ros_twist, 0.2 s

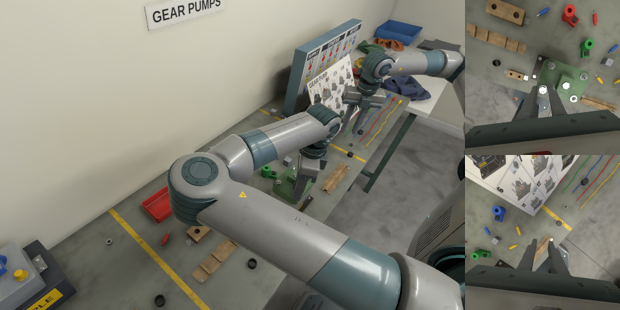R 438 -383 171, 0 0 -100, -87 -50 0, 30. L 431 5 158, 0 0 -100, 46 -89 0, 27. Base. Camera 271 525 777, 45 -56 -69, -76 -65 4

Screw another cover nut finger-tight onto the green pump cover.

right_twist: {linear: {x: 0.000, y: 0.000, z: 0.000}, angular: {x: 0.00, y: 0.00, z: 0.00}}
right_gripper: {position: 0.030}
left_twist: {linear: {x: -0.001, y: 0.003, z: -0.003}, angular: {x: 0.01, y: 0.00, z: -0.09}}
left_gripper: {position: 0.000}
cmd_vel: {linear: {x: 0.000, y: 0.000}, angular: {z: 0.00}}
